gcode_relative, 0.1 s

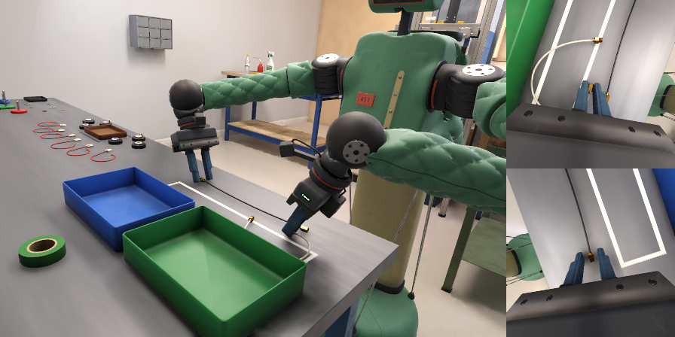R 733 -173 15, 6 42 -91, 99 -14 0, 26. L 767 140 20, 5 -43 -90, -99 -14 1, 10. Camera 1227 453 329, -69 -64 -34, -69 72 7

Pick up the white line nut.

T1 G91 G1 X0.0 Y0.0 Z0.0 A0.0 B0.0 C0.0 S25.8
T2 G91 G1 X0.0 Y0.0 Z0.0 A0.0 B0.0 C0.0 S0.0
